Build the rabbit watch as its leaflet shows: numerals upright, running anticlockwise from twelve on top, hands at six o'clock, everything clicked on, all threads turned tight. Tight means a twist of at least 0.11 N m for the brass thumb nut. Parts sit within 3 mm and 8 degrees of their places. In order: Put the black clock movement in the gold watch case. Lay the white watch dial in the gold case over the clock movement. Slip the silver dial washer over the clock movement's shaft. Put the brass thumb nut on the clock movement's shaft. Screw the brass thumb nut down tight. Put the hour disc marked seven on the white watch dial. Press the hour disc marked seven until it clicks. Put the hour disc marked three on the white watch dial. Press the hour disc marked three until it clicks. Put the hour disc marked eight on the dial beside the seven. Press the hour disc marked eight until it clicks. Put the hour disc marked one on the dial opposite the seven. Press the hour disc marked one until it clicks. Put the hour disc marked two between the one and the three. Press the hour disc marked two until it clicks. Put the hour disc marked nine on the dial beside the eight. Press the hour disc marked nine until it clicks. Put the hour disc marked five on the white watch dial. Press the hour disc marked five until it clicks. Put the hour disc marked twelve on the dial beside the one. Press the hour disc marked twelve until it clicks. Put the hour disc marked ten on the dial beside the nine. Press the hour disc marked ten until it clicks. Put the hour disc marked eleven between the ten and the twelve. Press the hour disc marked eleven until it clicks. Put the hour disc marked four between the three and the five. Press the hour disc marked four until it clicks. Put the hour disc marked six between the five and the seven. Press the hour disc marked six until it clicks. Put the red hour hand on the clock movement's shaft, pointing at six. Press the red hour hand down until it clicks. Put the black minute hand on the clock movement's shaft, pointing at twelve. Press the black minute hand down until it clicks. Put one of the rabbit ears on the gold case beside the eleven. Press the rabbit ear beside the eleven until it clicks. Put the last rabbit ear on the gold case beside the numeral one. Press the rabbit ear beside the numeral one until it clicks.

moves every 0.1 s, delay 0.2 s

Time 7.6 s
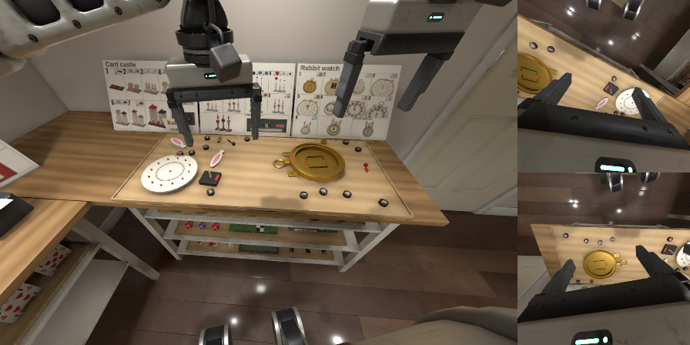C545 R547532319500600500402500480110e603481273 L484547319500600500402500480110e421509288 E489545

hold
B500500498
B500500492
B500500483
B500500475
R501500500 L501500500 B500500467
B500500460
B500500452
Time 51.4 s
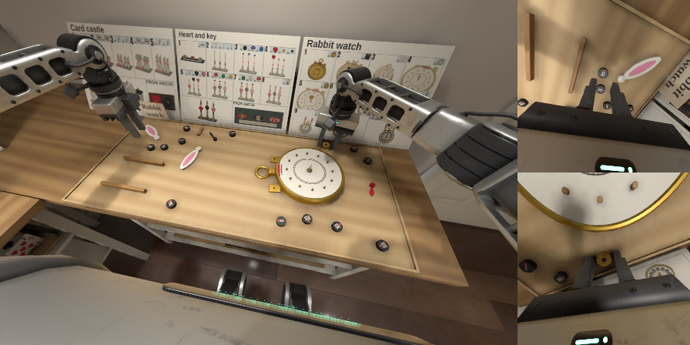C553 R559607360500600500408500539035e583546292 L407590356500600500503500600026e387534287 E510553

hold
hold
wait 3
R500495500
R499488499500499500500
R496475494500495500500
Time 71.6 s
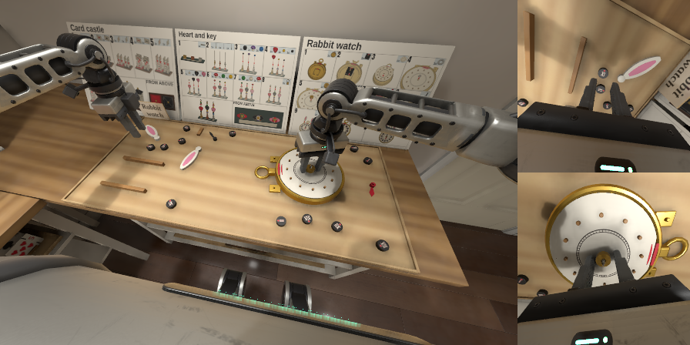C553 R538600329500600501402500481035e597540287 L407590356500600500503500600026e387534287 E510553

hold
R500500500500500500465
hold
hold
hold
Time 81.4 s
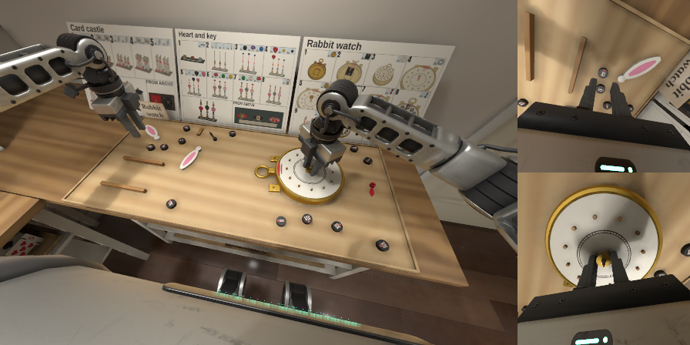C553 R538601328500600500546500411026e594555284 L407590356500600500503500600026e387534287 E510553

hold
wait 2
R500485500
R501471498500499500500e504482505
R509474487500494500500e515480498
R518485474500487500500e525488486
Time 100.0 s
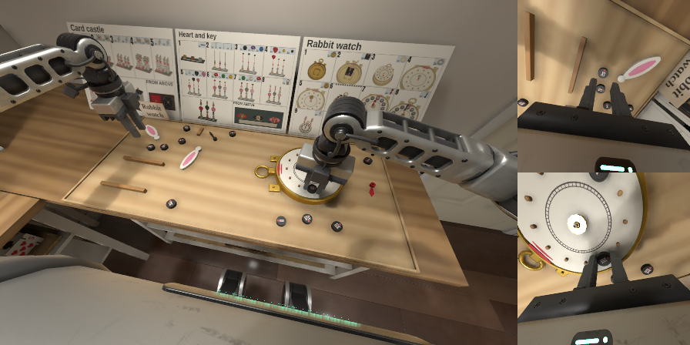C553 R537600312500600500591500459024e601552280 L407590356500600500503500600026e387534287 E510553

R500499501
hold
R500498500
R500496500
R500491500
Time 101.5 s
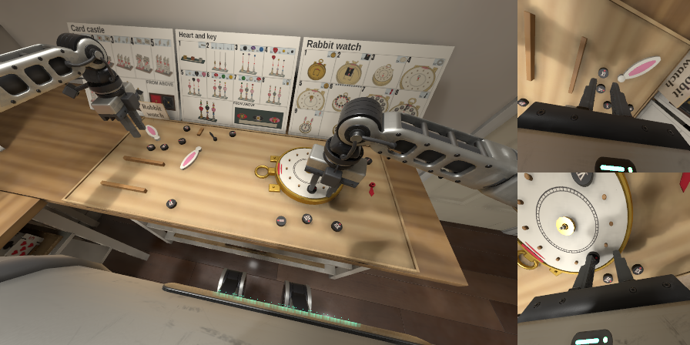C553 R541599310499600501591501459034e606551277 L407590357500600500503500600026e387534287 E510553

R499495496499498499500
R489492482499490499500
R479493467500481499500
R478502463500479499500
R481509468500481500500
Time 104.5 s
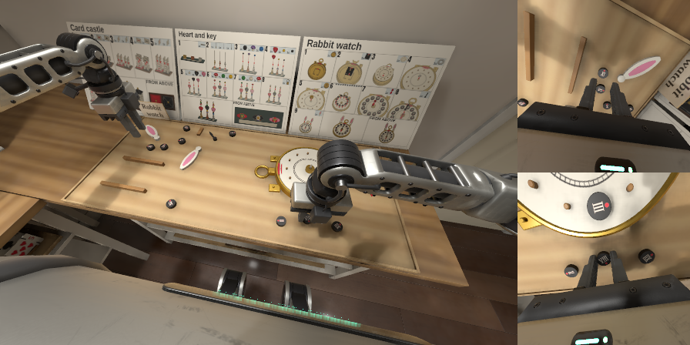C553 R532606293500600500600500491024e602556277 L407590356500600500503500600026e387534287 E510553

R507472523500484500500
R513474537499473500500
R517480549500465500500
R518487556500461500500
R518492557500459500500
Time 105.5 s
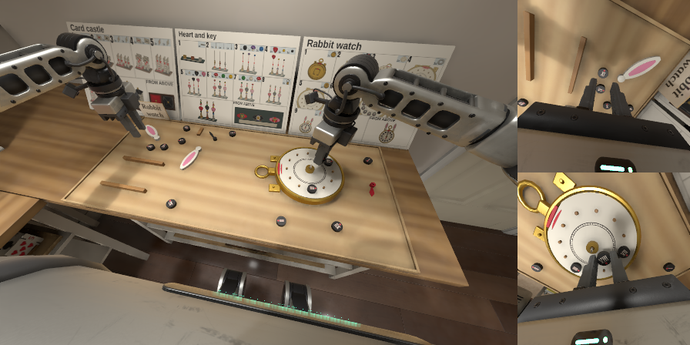C553 R545592336500600499557501582024e597541287 L407590356500600500503500600026e387534287 E510553

R502511505
R499508500
hold
R500502500
hold
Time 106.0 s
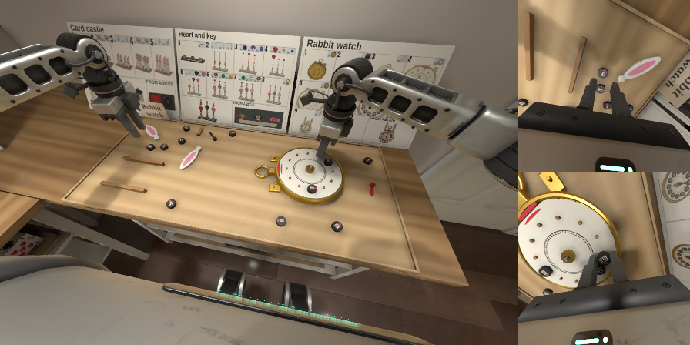C553 R548597342500600500542500591024e595542288 L407590356500600500503500600026e387534287 E510553

hold
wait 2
R500503499
R500506499
R500508500
R500508500
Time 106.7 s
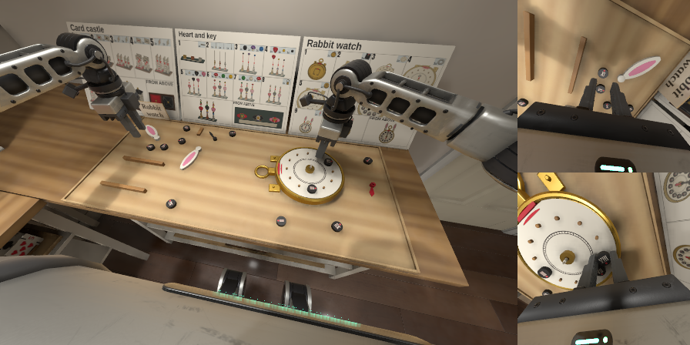C553 R548598342500600500542500591024e595542288 L407590356500600500503500600026e387534287 E510553

hold
hold
R500502500500501500511
hold
R500500500
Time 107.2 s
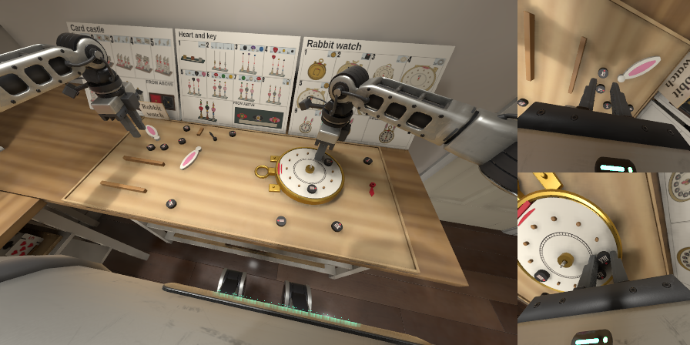C553 R548600342500600500542500591024e594544287 L407590356500600500503500600026e387534287 E510553

R500497500
R500493500
R501491501
R504493508
R507498514
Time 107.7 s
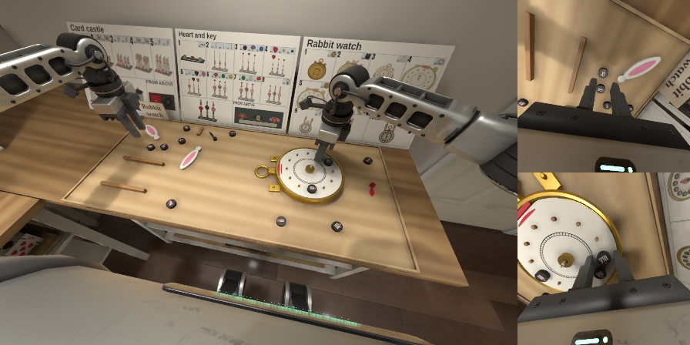C553 R548599342500600500543500590035e595543287 L407590356500600500503500600026e387534287 E510553

R505503511
R502506504
R500509500
R500512499
R500513499
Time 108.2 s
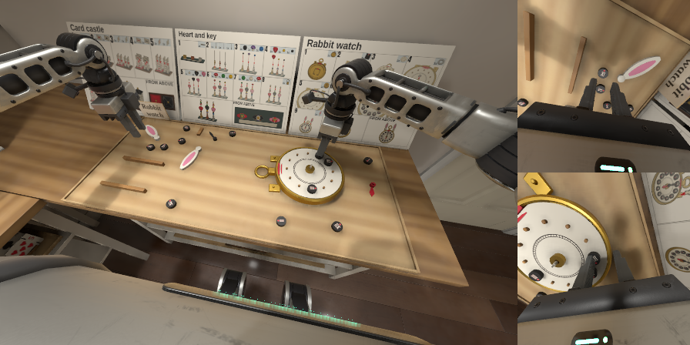C553 R550598347500600500543500590035e593542289 L407590356500600500503500600026e387534287 E510553

hold
hold
R500503499
R503494499500501499500
R517490498501506499500
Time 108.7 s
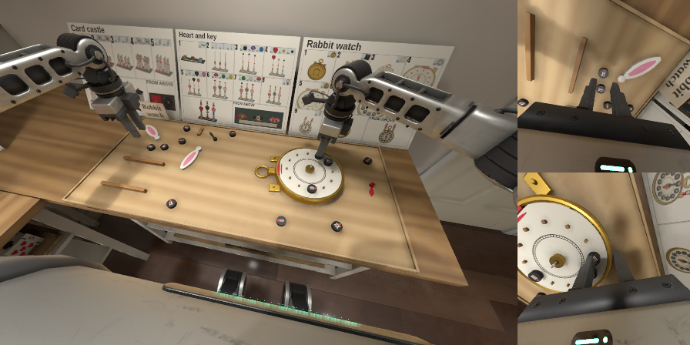C553 R550599347499600499543501590034e593542289 L407590356500600500503500600026e387534287 E510553

R533489496501511500500
R546494495500516500500
R553498495500519500500
R554501494500520500500
R552504494500519500500
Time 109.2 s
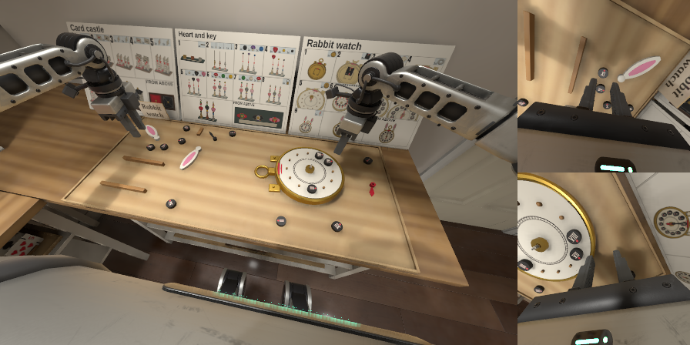C553 R565595345500600500560500580035e601541284 L407590356500600500503500600026e387534287 E510553

R542509495500515500500
R531511496500511500500
R517511498500506500500
R505510500
R500507500
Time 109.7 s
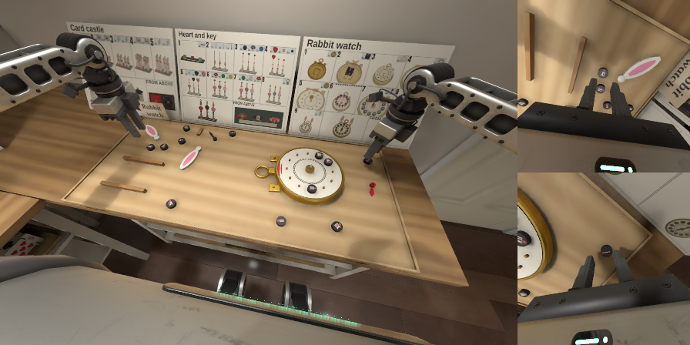C553 R588599342500600500580500560035e611541274 L407590356500600500503500600026e387534287 E510553

R499504500
hold
hold
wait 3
R500504501
R501508501
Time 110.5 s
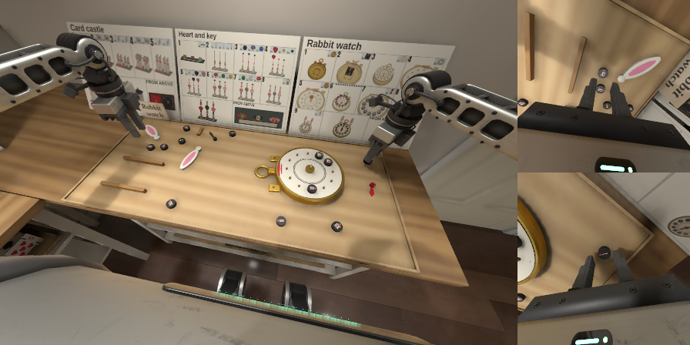C553 R589601342500600500580500560035e611542274 L407590356500600500503500600026e387534287 E510553

R501512501
R500512500
R500508500
hold
hold
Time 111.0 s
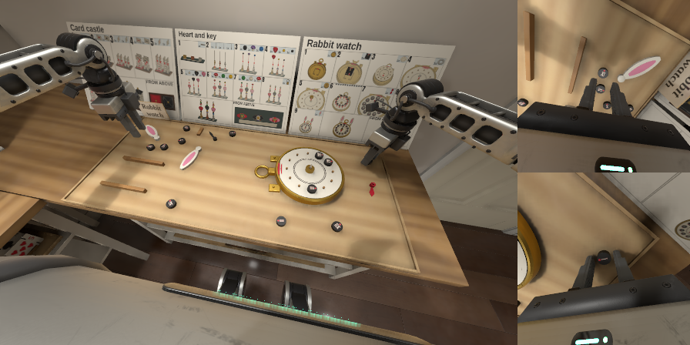C553 R589606343500600500580500560035e610544274 L407590356500600500503500600026e387534287 E510553

hold
R500500500500500500465
hold
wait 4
R500495500
R498489499500499500500
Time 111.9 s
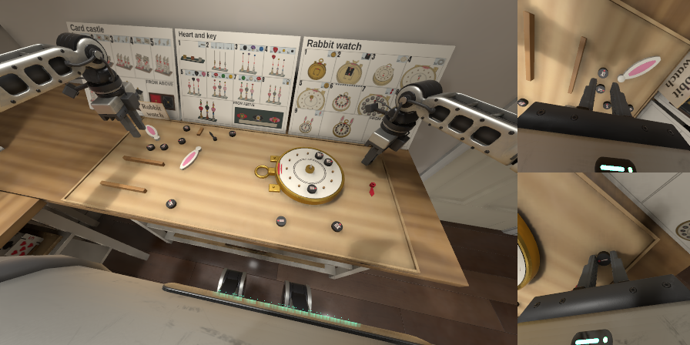C553 R589607343500600500580500560024e610544274 L407590356500600500503500600026e387534287 E510553

R490480497500490500500
R480475494500479500500
R469477490500467500500
R461482487500459500500
R458488486499456500500
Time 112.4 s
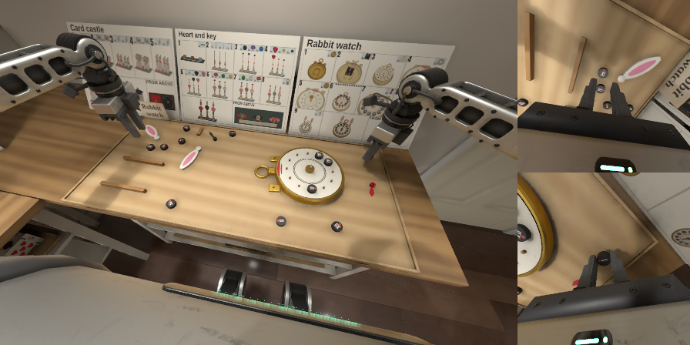C553 R584599341500600500569500572024e611541274 L407590356500600500503500600026e387534287 E510553

R458491487499456500500
R458494487500456500500
R457495487500455500500
R457496487500455500500
R458498487499456500500
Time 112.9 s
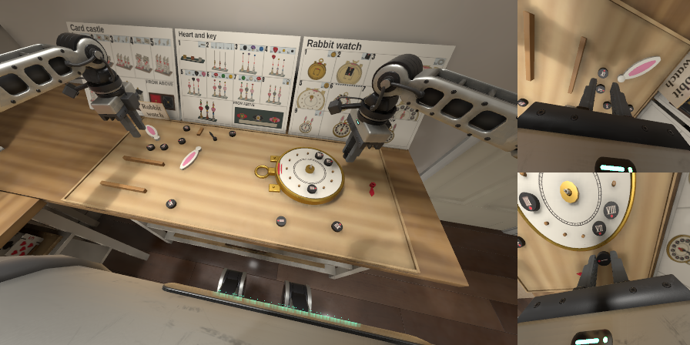C553 R562592334500600500494500600024e608539278 L407590356500600500503500600026e387534287 E510553

R458500486499456500500e482497515
R458501486500456501500e482497514
R459502487500457501500
R461504489500459500500
R467507490500465500500
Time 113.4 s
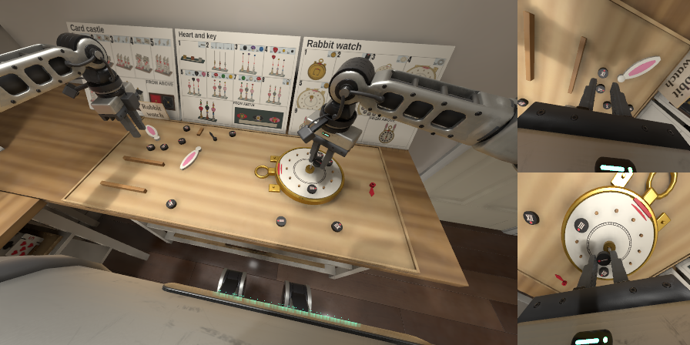C553 R536591325500600500416500554024e596538287 L407590356500600500503500600026e387534287 E510553

R475510492500474500500
R487511495500486500500
R496510499
R500507500500499501500
R500504500
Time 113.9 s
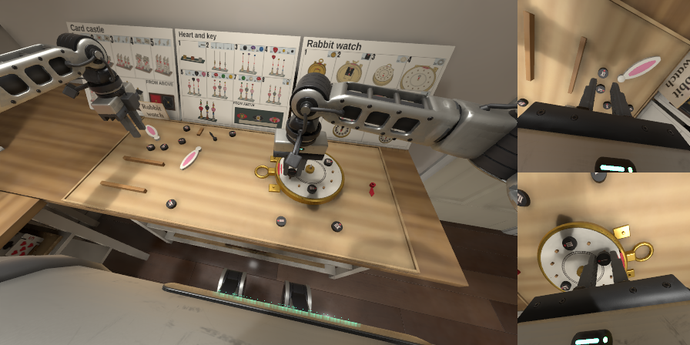C553 R523595321501600500400501509024e589540291 L407590356500600500503500600026e387534287 E510553

hold
hold
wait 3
R500503500
R500505499500501499500
R500507499
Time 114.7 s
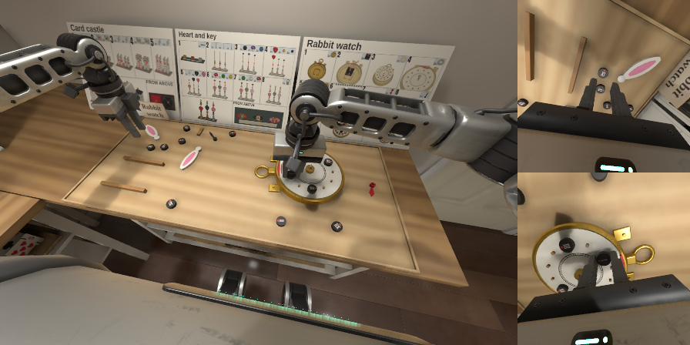C553 R523598321500600500400500508024e589541291 L407590356500600500503500600026e387534287 E510553

R500508500
R500505500
hold
hold
R500501500500500500511
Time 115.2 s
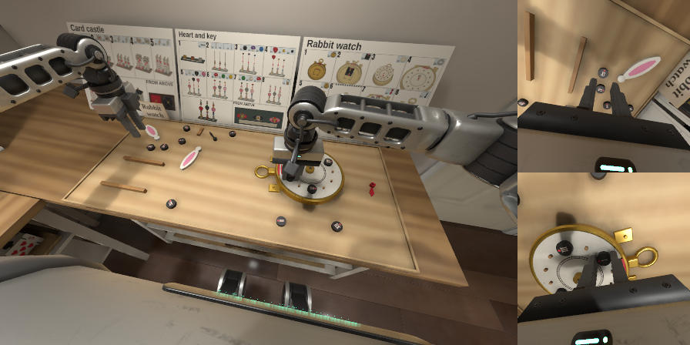C553 R523600321501600500400501509024e588542291 L407590356500600500503500600026e387534287 E510553

hold
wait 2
R500499500
hold
R500497500
R500493500
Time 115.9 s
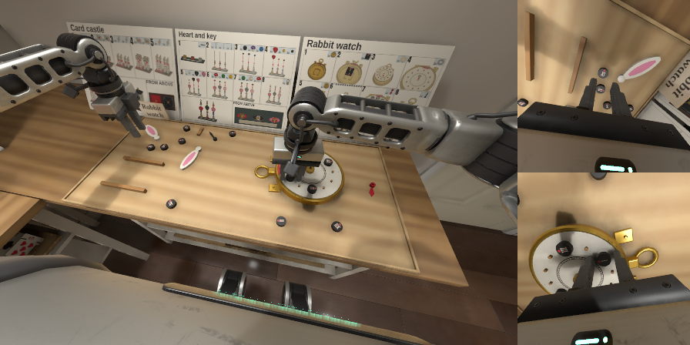C553 R523600321501600500400501509035e588543291 L407590356500600500503500600026e387534287 E510553

R498491500
R490494501
R484498502
R488503501
R496507500500500501500
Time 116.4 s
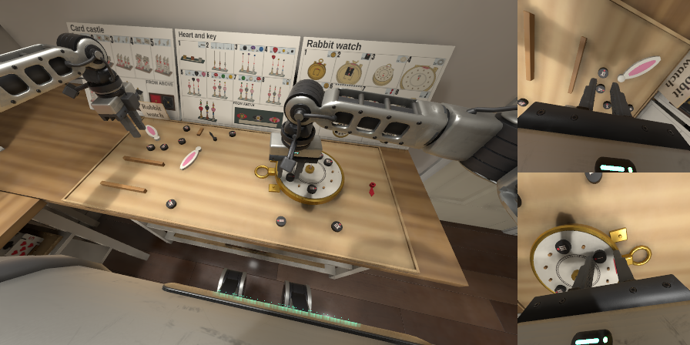C553 R519597321501600500400501509035e585541293 L407590356500600500503500600026e387534287 E510553

R500510500
R501512500
R501513500
R501512500
hold
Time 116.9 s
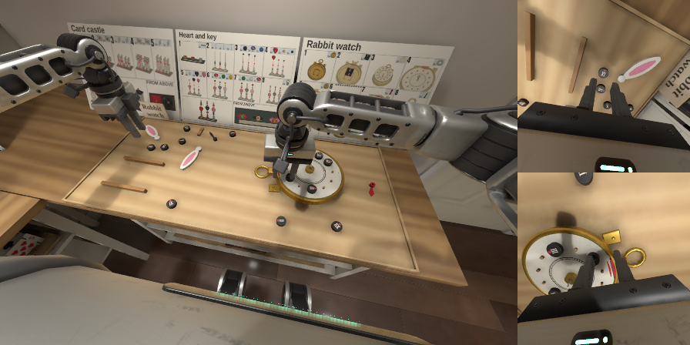C553 R518599322500600501400500509035e584542293 L407590357500600500503500600026e387534287 E510553

hold
R501503500
R501494497499497501500
R498490481500486501500
R495490463500474501500
R495496450500464500500
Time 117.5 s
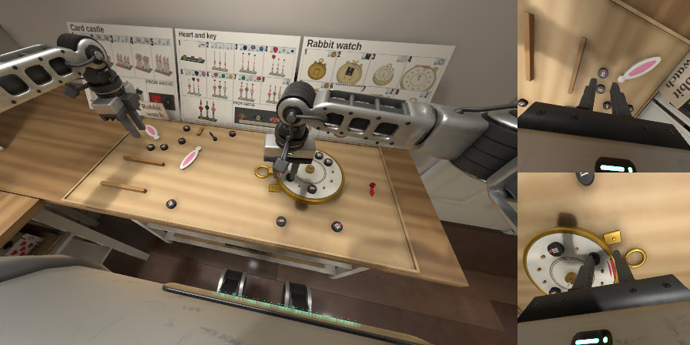C553 R518598321501600500400501507035e584541293 L407590356500600500503500600026e387534287 E510553

R494501446500460500500
R495507453500465500500
R496511464499474500500
R498512480499486500500
R499511493
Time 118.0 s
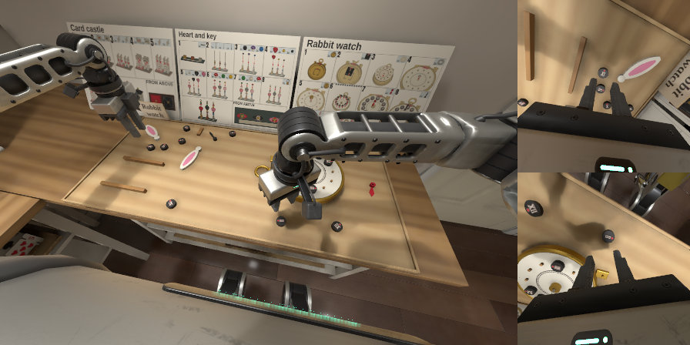C553 R515597294500600501417501444035e587542292 L407590356500600500503500600026e387534287 E510553

R500507500
R500503501
hold
R500501500
hold
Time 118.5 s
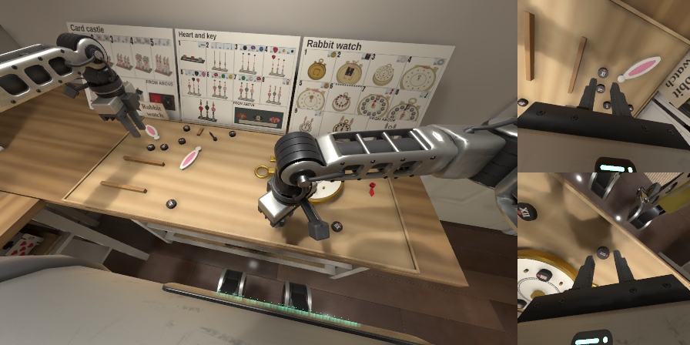C553 R515601291500600500422500438035e587543291 L407590356500600500503500600026e387534287 E510553

hold
hold
R500504500
R501509500
R501512500
R501512500
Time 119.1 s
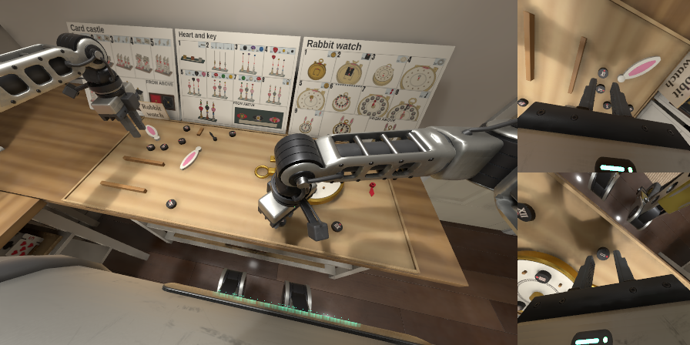C553 R515603291500600500422500438035e587544291 L407590356500600500503500600026e387534287 E510553

R500507500
hold
hold
R500500500500500500465
hold
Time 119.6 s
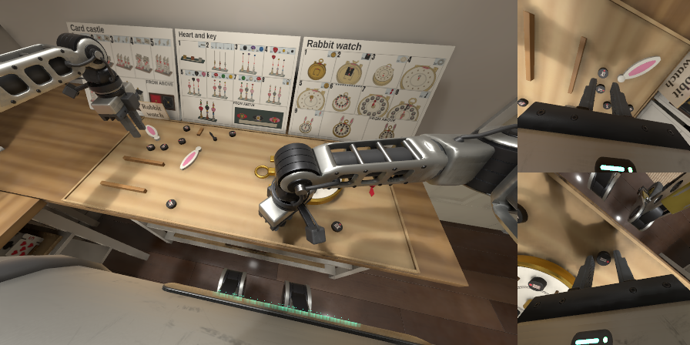C553 R515607291500600500422500438035e587546291 L407590356500600500503500600026e387534287 E510553

hold
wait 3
R500495500
R500490501500502500500
R502483504500512500500
R504479506500524500500
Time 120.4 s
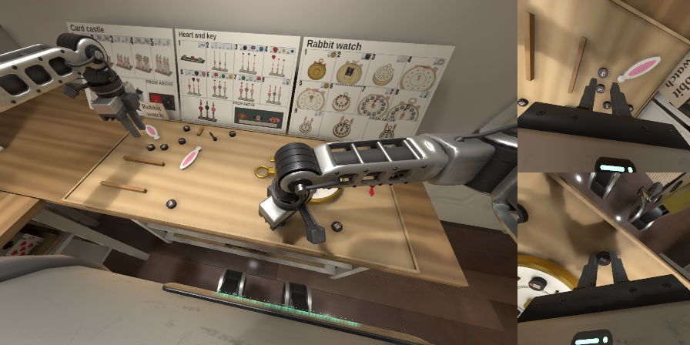C553 R515605291500600500422500438024e587545291 L407590356500600500503500600026e387534287 E510553

R505481509500535500500
R506486510500542500500
R507491511500545500500
R507493512500546500500
R506495512500546500500
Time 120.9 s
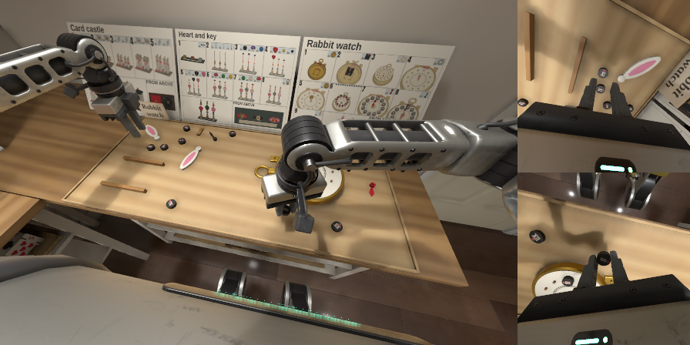C553 R518596296500600500400500492024e590543290 L407590356500600500503500600026e387534287 E510553

R506496511500545500500
R507496511500545500500
R507497511500546500500
R507498511500546500500
R507498512500545500500
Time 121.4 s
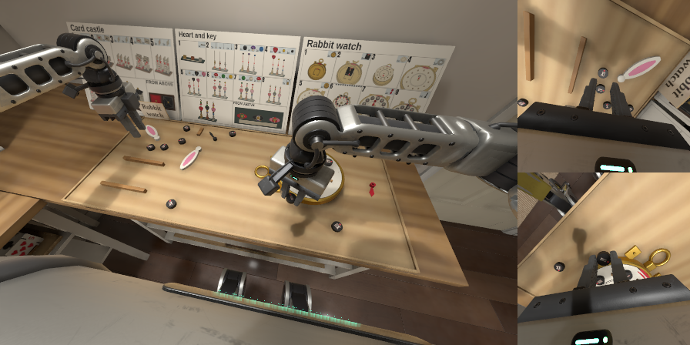C553 R521593301500600500424500565024e592544289 L407590356500600500503500600026e387534287 E510553

R506498512501545500500
R506500511501546499500
R507500511500546500500
R507500511500545500500
R507502511500544500500
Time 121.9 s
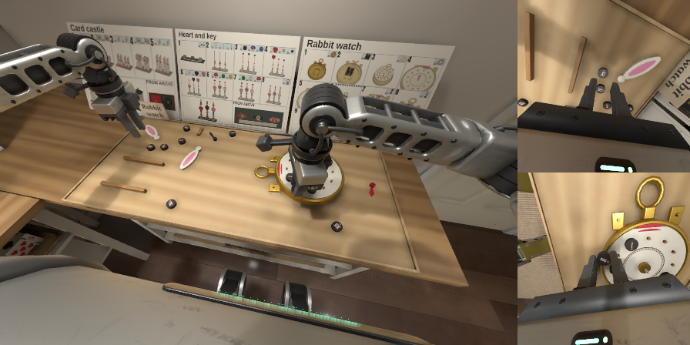C553 R525593308500600500510500599024e594546287 L407590356500600500503500600026e387534287 E510553

R506503511500542500500
R505504509500536500500
R504505507500528500500
R502507504500516500500
R500509501
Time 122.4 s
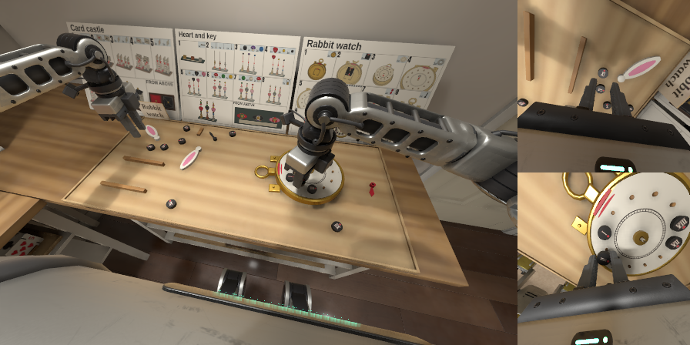C553 R528594313500600500573500569024e594548286 L407590356500600500503500600026e387534287 E510553

R500507500
R500503500
R500501500
hold
hold
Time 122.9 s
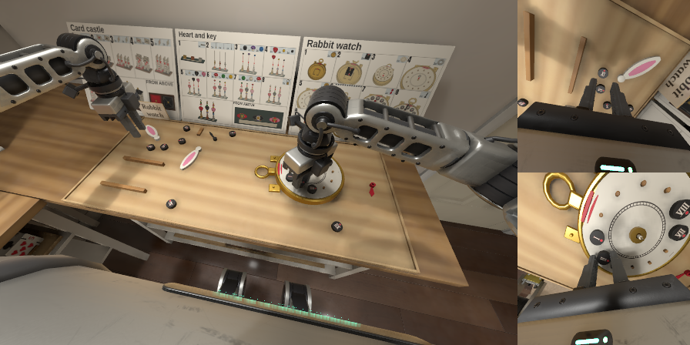C553 R528597315500600500582500558024e594550285 L407590356500600500503500600026e387534287 E510553

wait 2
R500503500500502500500
R500505500500504500500
R500507500
R500507500
R500505500
hold
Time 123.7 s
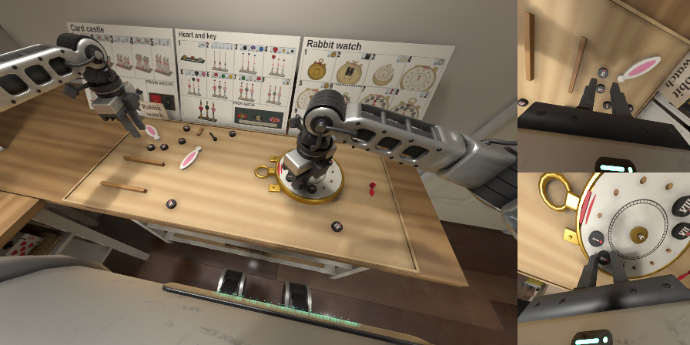C553 R528599315500600500584500555024e594551285 L407590356500600500503500600026e387534287 E510553

hold
R500502500500500500511
hold
R500501500
R500498500
R500495500
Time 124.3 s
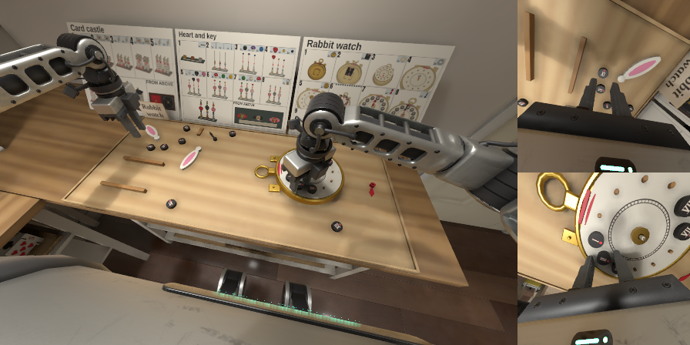C553 R528600314500600500584500555035e594551285 L407590356500600500503500600026e387534287 E510553

R499493499
R492494495
R486498490
R489503492
R496506497
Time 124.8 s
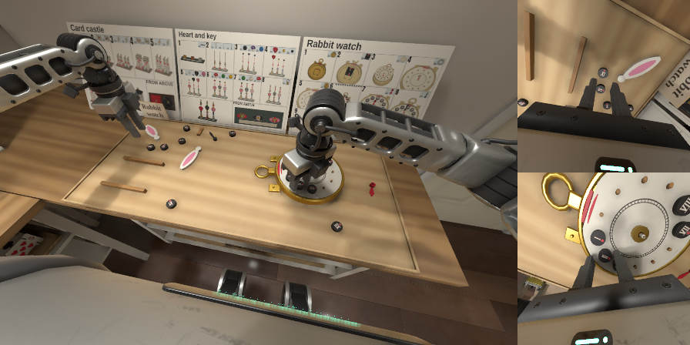C553 R527598314500600500584500555035e593551286 L407590356500600500503500600026e387534287 E510553

R500509500
R500513500
R500513500
hold
hold
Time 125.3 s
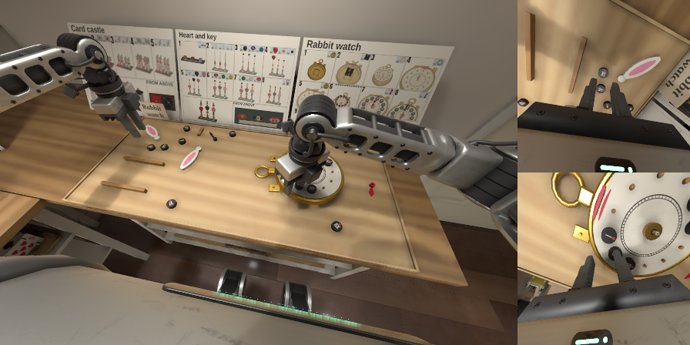C553 R524599312500600501584499555035e591552287 L407590357500600500503500600026e387534287 E510553

hold
R500503500 L500506501500500500509
R503493500498501501500 L500513501
R515483500499505501500 L500519500
R530477501500510501500 L500521500
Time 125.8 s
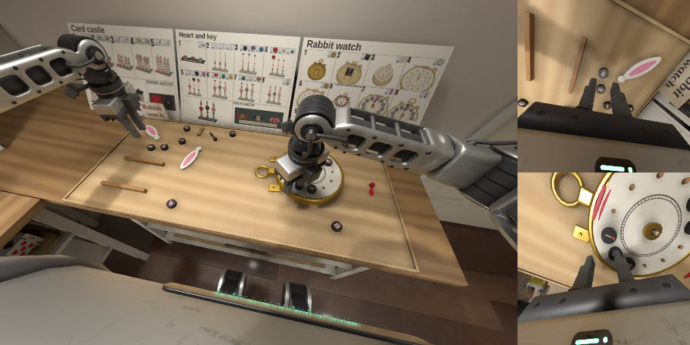C553 R524599312501600501584498555035e591552287 L407591357500600501503499600035e387534287 E510553

R546483501500514501500 L501518500
R556489502500517501500 L501512500
R560493501500518500500 L500507500
R560496501499519500500
R560498502499519500500 L500501500
